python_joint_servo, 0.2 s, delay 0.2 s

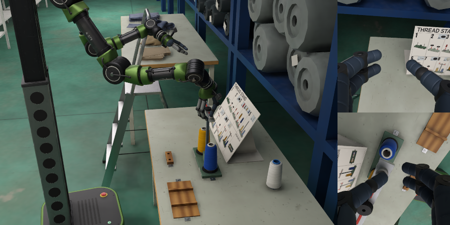R joints 33 26 75 33 -75 125, 608 -487 1056, 3 0 -100, -93 -36 -3, 20, tips 0 -17 144, 12 20 147, -12 20 147. L joints 0 12 97 54 -73 57, 695 116 1164, 80 -18 -57, -22 -98 1, 36, tips 0 27 146, 12 -26 146, -12 -26 147. Torso joints 830. Base. Camera 44 -1885 1802, 24 87 -44, 96 -27 -2
right.servo_j([0.570, 0.451, 1.304, 0.579, -1.311, 2.175])
right.gripper.move(0.020)
right.move_thumb(0.000, -0.017, 0.144)
right.move_index(0.012, 0.020, 0.147)
right.move_middle(-0.012, 0.020, 0.147)
left.servo_j([0.007, 0.212, 1.696, 0.940, -1.268, 0.987])
left.gripper.move(0.036)
left.move_thumb(0.000, 0.027, 0.146)
left.move_index(0.012, -0.026, 0.146)
left.move_middle(-0.012, -0.026, 0.147)
torso.move(0.830)
base.move(0.000, 0.000, 0.000)

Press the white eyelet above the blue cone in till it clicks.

right.servo_j([0.567, 0.448, 1.347, 0.553, -1.362, 2.207])
right.gripper.move(0.054)
right.move_thumb(0.000, -0.044, 0.148)
right.move_index(0.012, 0.028, 0.146)
right.move_middle(-0.012, 0.028, 0.146)
left.servo_j([0.008, 0.213, 1.698, 0.940, -1.271, 0.989])
left.move_thumb(0.000, 0.027, 0.145)
torso.move(0.829)
base.move(0.000, 0.000, -0.001)
